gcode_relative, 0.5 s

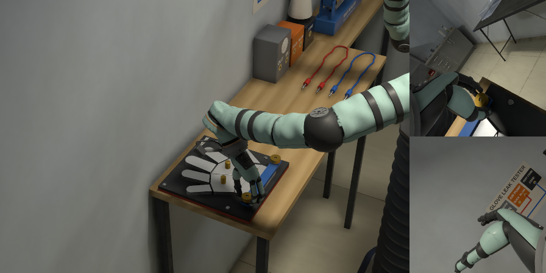R 481 -73 481, 59 79 17, 81 -59 -5, 81, tips 13 -10 103, 18 89 104, 3 89 105. L 440 432 47, 0 0 -100, 96 -28 -1, 33, tips 13 -17 104, 20 -62 105, 5 -62 105. Base. Camera -44 1471 1096, 40 -69 -60, -87 -49 -2

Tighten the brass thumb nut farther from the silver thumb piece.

T2 G91 G1 X-0.4 Y-0.4 Z-0.1 A-0.2 B0.1 C59.0 S34.4
T2 M100 (middle) 0.0 -1.0 0.0
